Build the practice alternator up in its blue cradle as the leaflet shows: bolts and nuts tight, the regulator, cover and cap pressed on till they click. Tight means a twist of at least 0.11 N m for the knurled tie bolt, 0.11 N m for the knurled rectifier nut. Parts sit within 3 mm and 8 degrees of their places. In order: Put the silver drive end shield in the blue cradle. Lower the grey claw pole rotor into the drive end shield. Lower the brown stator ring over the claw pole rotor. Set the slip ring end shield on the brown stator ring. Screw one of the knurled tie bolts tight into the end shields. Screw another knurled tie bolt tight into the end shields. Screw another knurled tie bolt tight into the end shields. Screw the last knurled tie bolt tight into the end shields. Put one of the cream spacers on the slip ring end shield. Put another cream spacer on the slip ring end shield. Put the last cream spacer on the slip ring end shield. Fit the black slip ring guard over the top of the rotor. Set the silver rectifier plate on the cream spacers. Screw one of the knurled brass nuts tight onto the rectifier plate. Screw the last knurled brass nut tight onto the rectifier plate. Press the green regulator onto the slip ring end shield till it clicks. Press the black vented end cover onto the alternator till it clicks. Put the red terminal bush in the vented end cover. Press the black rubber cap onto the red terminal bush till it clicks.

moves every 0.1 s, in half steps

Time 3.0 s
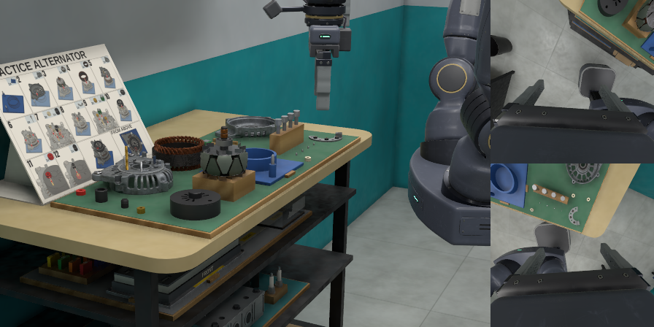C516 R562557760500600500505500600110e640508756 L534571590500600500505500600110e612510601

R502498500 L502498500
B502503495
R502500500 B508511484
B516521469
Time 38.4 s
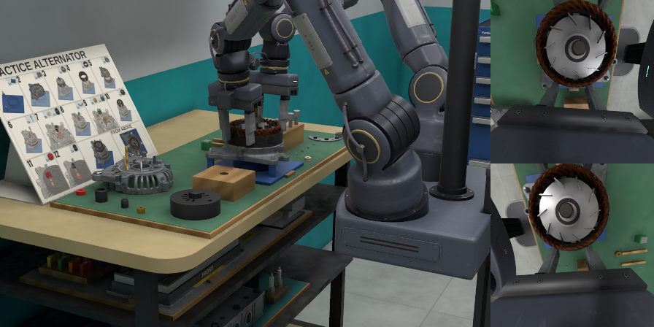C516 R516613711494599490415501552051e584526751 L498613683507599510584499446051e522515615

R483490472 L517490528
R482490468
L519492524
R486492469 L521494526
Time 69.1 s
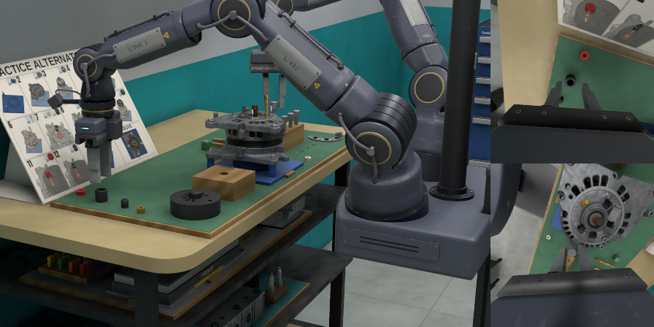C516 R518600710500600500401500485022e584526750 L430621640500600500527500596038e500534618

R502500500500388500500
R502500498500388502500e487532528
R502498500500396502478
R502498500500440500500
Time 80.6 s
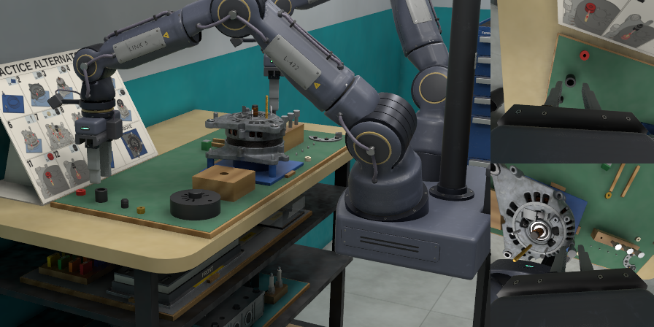C516 R518600710500600500494500600022e587517740 L430621640500600500527500596038e500534618

R504498500500388500500
R502498500500388500500e493520527
R502500500500388502500
R502500500500390500500
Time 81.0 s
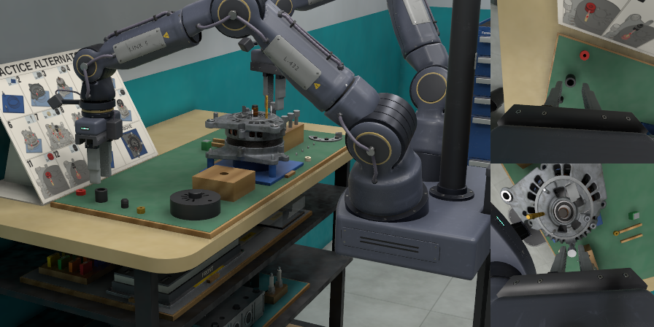C516 R518600710500600500422500563022e586521745 L430622640500600500527500596038e500534618

R502498500500388500500
R502498500500390500500e487524528
R502500500500388500500
R502500500500388500500
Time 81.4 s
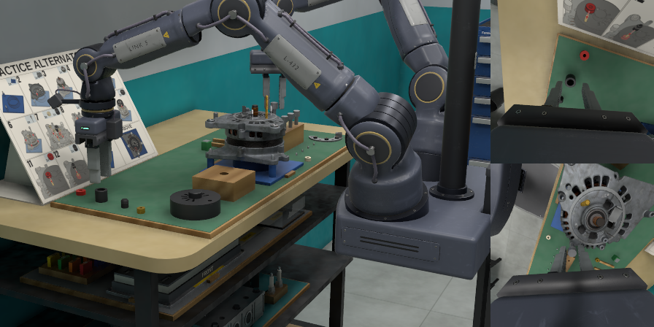C516 R518600710500600500401500485022e584526750 L430621640500600500527500596038e500534618

R502500500500388500500
R502498500500390500500e485534530
R502498500500396500478
R502500500500438500500
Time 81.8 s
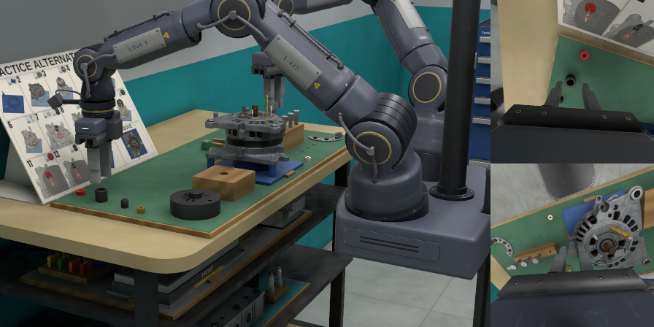C516 R518600710501600500443500418022e581532756 L430622640500600500527500596038e500534618

hold
hold
hold
hold
R502498500500502500500
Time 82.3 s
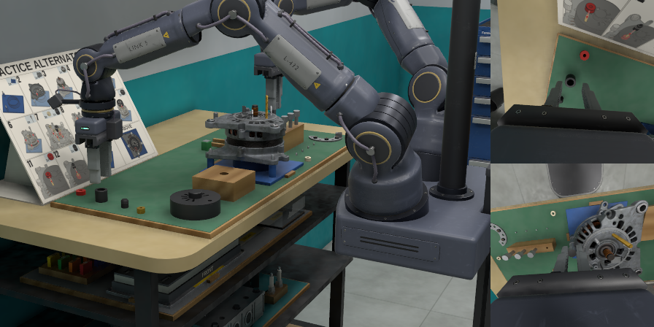C516 R518600710501600500451500413015e581532756 L430621640500600500527500596038e500534618

hold
hold
R502500500500546500500
R502500500500592502500
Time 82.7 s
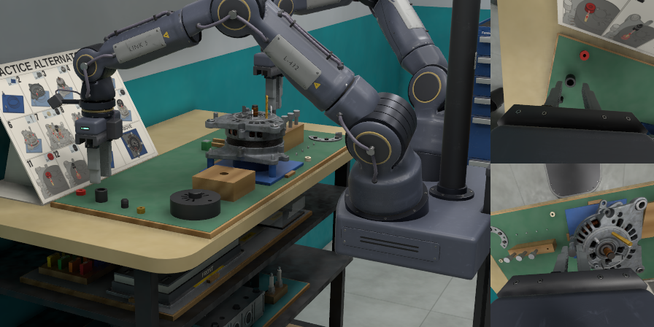C516 R518600710501600500440500420015e582531755 L430621640500600500527500596038e500534618

R502500500500610502500
R502500500500610500500e509476477
R502500500500612500500
R502500500500612500500
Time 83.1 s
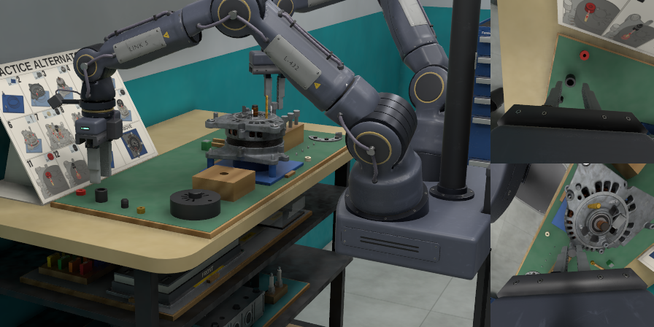C516 R518600710500600500400500491015e584525749 L430621640500600500527500596038e500534618

R502500500500610500500
R502500500500610500500e504484479
R502500500500610500500
R502500500500608500500
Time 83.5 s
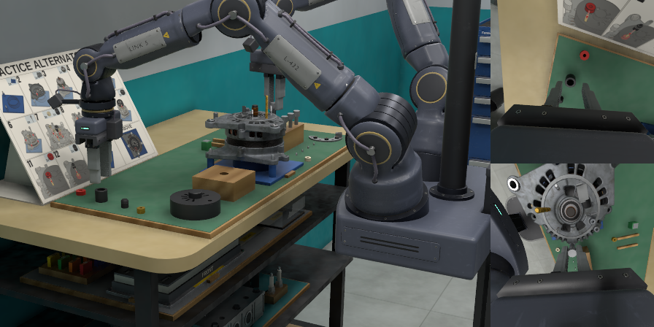C516 R519600710500600500425500567015e586521744 L430621640500600500527500596038e500534619

R502500500500610500500
R500500500500612500500
R500500500500612500500
R500500500500610500500e500492484
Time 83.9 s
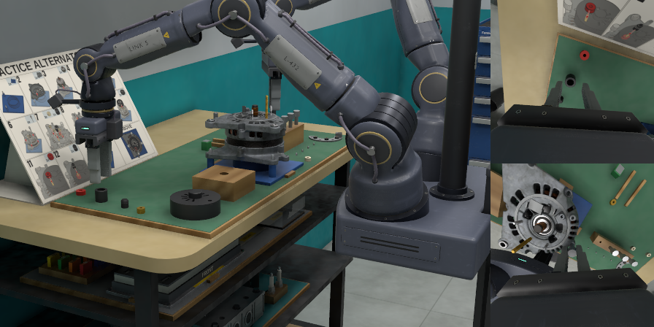C516 R519600710500600500498500600015e587517739 L430621640500600500527500596038e500534619

R500500502500610500500
R500500502500612500500
R500500502500610500500
R500500502500610500500
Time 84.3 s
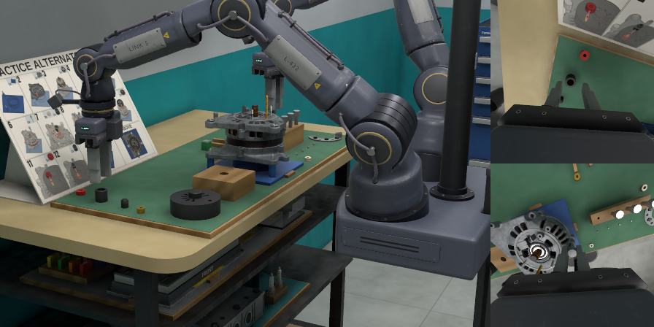C516 R519600710500600500573500569015e588515735 L430621640500600500527500596038e500534618

R500500502500608500500
R502500502502612500500
R502500502502612500500e498494486
R502500502500612500500
